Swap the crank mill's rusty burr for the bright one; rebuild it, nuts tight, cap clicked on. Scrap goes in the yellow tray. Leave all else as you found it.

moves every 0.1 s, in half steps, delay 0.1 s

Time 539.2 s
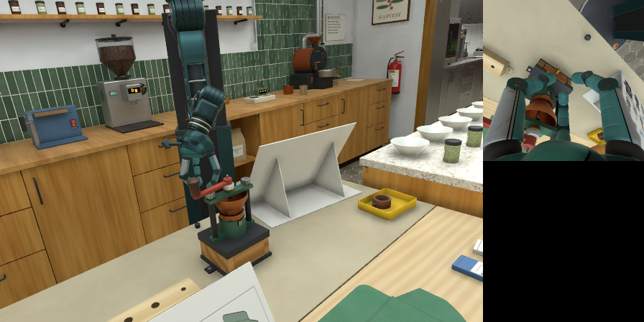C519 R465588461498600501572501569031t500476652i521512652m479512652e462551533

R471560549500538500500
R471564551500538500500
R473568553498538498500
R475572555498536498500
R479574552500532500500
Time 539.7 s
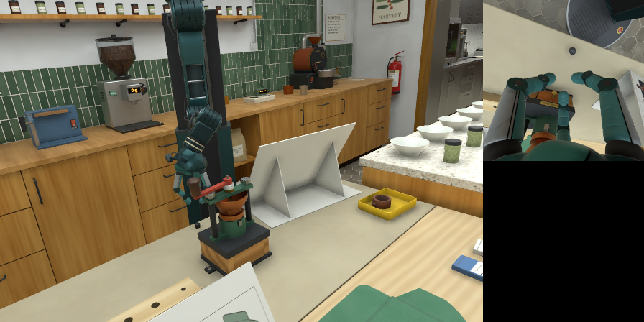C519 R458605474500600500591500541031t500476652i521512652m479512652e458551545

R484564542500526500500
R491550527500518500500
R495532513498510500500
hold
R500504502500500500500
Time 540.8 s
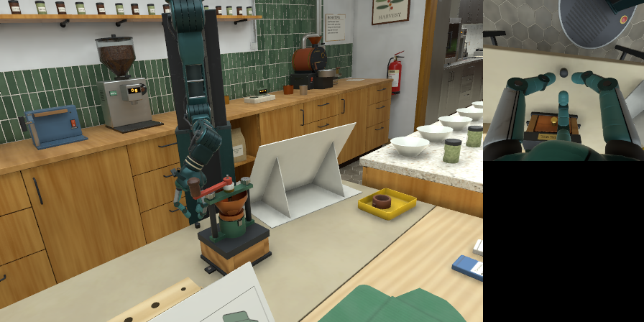C519 R456621480500600500596500528031t500476652i521512652m479512652e458550548

R502544502
R500530500
R500514500
hold
hold
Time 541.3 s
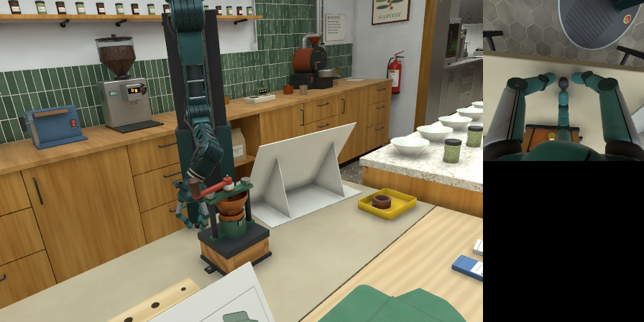C519 R456629480500600500596500528031t500476652i521512652m479512652e458551546

hold
Rt500505500i496498500m504498500
hold
Rt500505500i496498500m504497500
Rt500505500i496498500m505497500
Rt500505500i496498500
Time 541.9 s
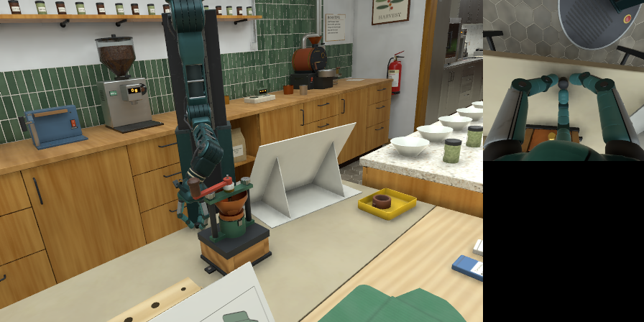C519 R456629480500600500596500528021t500482652i517510652m484510653e458551547

Rt500505500i496498500m505497500
Rt500505500i496498500m505497500
Rt500505498i494496497m507496497
Rt500516491i479488487m521488486
Rt500526482i468481473m532481472
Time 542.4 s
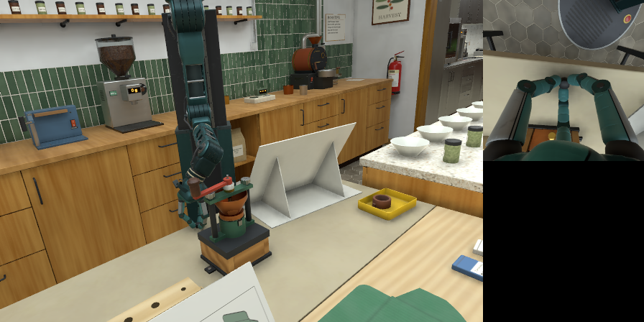C519 R456629480500600500596500528012t500487652i514508652m488507652e458551547

R500492500t500529480i465480469m535480468
R500480500t500527481
R502458496500494500500t500526482
R503432488500482500500
R508416475500470500500
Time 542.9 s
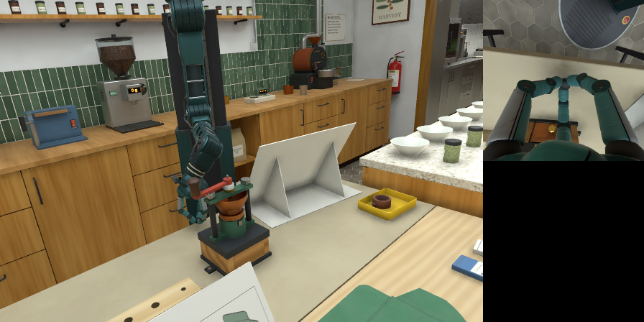C519 R457618479500600500593500536010t500489651i513508651m488507652e458550548

R513412465502464500500
R518416458502460500500
R520424454500458500500
R522432454500458500500
R524436453500458498500
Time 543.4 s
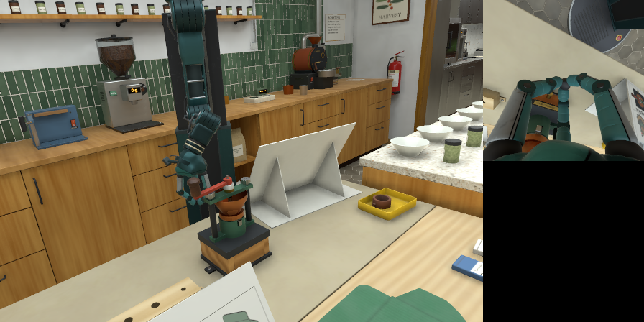C519 R461600469500600500577500563010t500489651i513508651m488507652e459551544

R526440455500458498500
R528442455500458500500
R530444455500460500500
R532446453500460500500
R534448453500458498500
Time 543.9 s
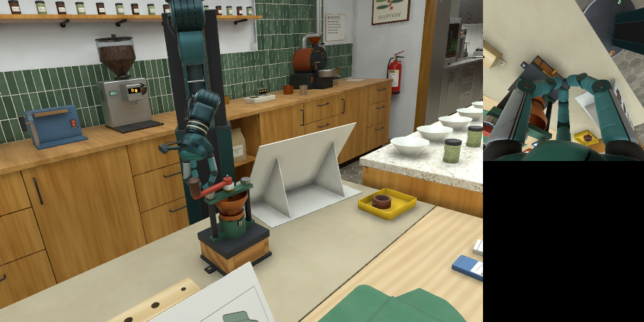C519 R469583456500600500546500589010t500489651i513508651m488507652e462551532

R538448452500458498500t500525483i465480470m535481469
R541446452500460500500m535481469
R547446449500460500500m535481469
R553448449500460498500i465481470m536481469
R559450448500462498500i465481469m536481468
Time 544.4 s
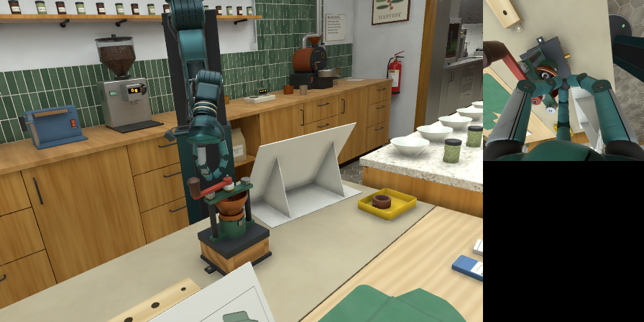C519 R479571445500600500514500599010t500489651i513508651m488507652e467548516

R554462455500470500500i465481469m536481468
R541482466500480500500i464481469m536481468
R526496479500488498500i465481470m536481468
Ri465481470m536482468
R502500500i465481470m536482468
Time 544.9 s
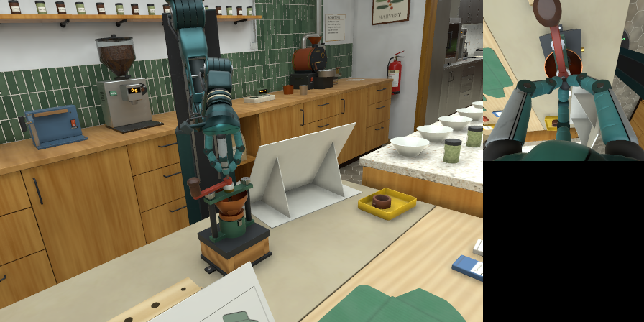C519 R489566437500600501497499600010t500489651i513508651m488507652e471545506

Ri464481469m536482468
Ri464481470m536482469
R500502498i465481470m536482468
R500506496i465481470m536482468
R500510496498500502500i464481470m536482469
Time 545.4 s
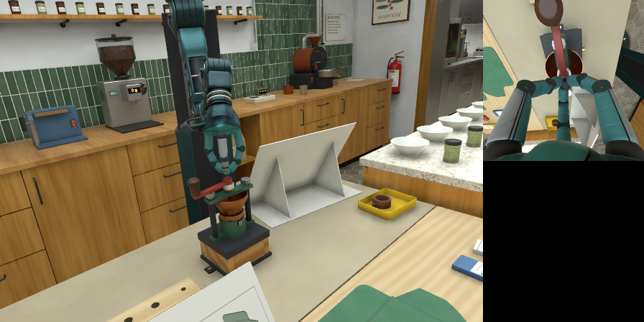C519 R489567437501600500497500600010t500489651i513508651m488507652e470545506

R500512498i464481469m536482468
R500512500t500525484i464481470m536482468
R500512500i464481470m536482468
R500510500i464481470m536482468
R500510500i464481470m536482468
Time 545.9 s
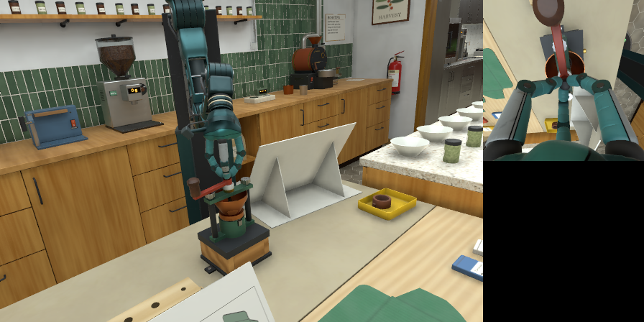C519 R489570436500600499497501600010t500489651i513508651m488507652e470546508

R500510500i464481470m536482468
R498512500i464482470m536482468
R498514500i464482470m536483469
Ri464482470m536483469
R500508500i464482470m536483469
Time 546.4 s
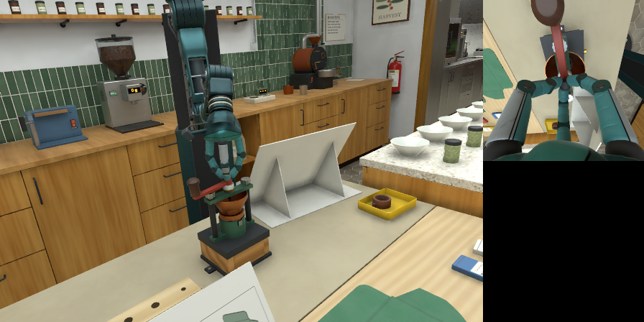C519 R489570436500600499497501600010t500489651i513508651m488507651e470546508

R498500500i464482470m536483469
R498496500i464482470m536483469
R498494500i464482470m537483469
R500492500i464482470m537483469
Ri464482470m537483469
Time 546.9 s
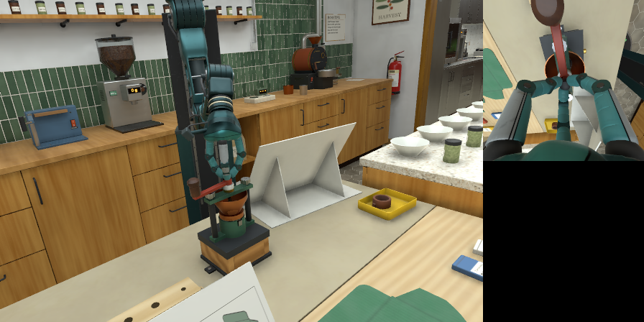C519 R489570436500600500497500600010t500489651i513508651m488507652e470546508

Ri464482469m537483468
Ri464482470m537483468
Rt500524484i464482469m537483468
Rt500513493i479490488m521490487
R498498500t500500501i499500500m501500500
Rt500499500i501500500m499500500
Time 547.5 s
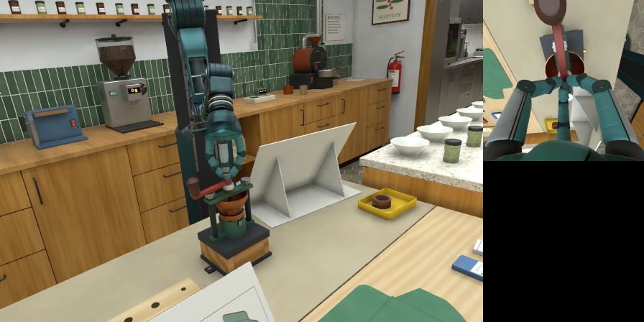C519 R489570436500600499497500600012t500488652i514508652m487508652e470546508

R498498500t500499499i501501499m499500499
R500496500t500499499i501500499m499500499
R500496500t500498499i501501499m499501499
R500494500t500490500i508504500m493504499
R500492500t500484501i512507501m488507500
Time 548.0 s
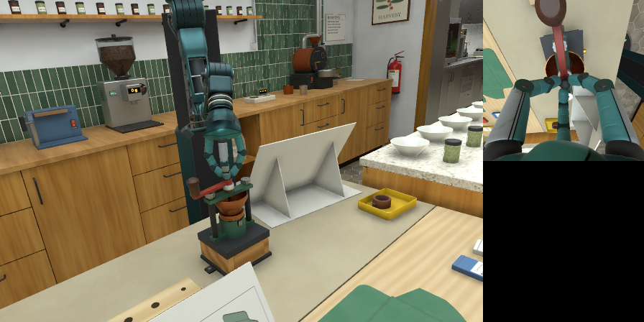C519 R488569436500600499498501600018t500485651i516509651m484509652e470546508

R500486500t500481502i516509501m485509501
R500478502t500481501i516510501m484509501
R507468505t500486500m488507500
R521460512500498500500
R543462528502494500500
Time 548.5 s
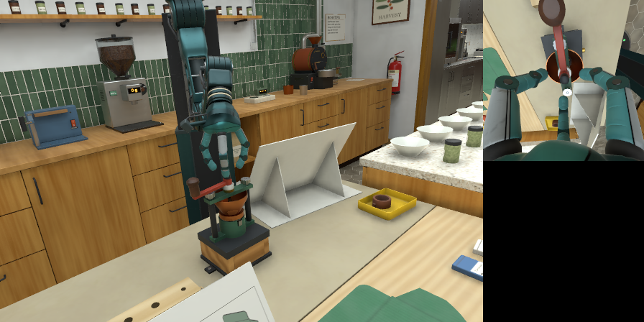C519 R490562437500600499497501600067t500458652i537521653m464521652e472544505

R565470546500490500500
R578482563500488500500
R584490574500486500500
R580496579502486500500
R576502583502486500500
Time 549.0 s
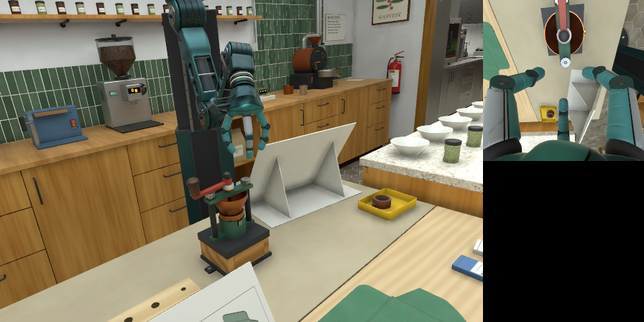C519 R507557451500600499487501599069t500457652i537522653m463521652e479545510

R568506584502488500500
R558506581502488500500
R543506566
R529506549502494500500
R517504528
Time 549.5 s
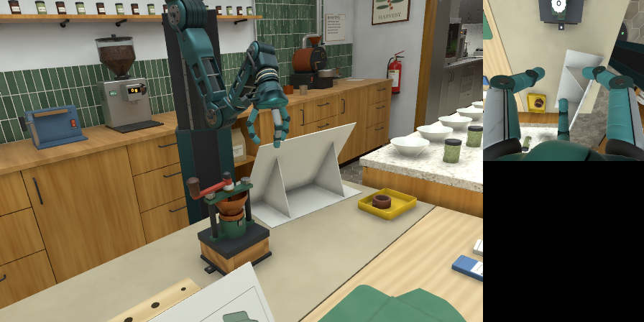C519 R522559470499600499479500598069t500457652i537522653m463522652e482547519

R507502511
R500502502500500498500
hold
hold
hold
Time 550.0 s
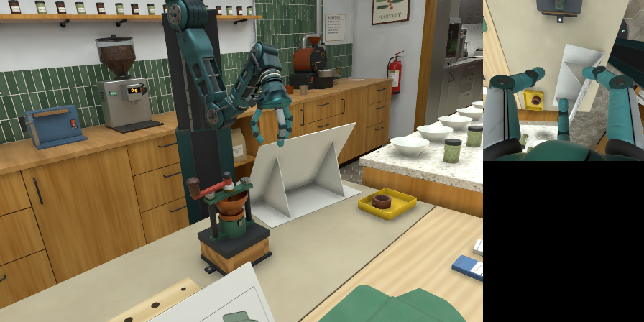C519 R523559473500600500477500597069t500457652i537522653m463522652e481547520

hold
hold
hold
hold
hold
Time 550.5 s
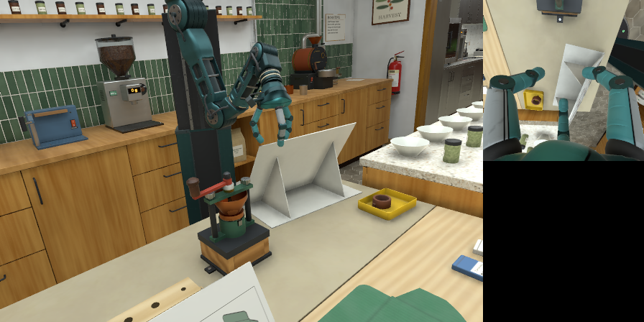C519 R523559473500600500477500597069t500457652i537522653m463522652e482547520

hold
hold
hold
hold
hold
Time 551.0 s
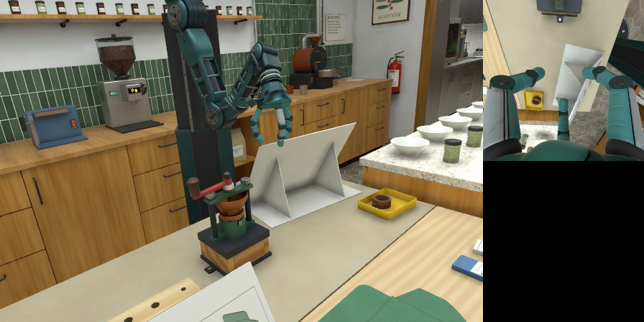C519 R523559473500600500477500597069t500457652i537522653m463522652e482547520

done
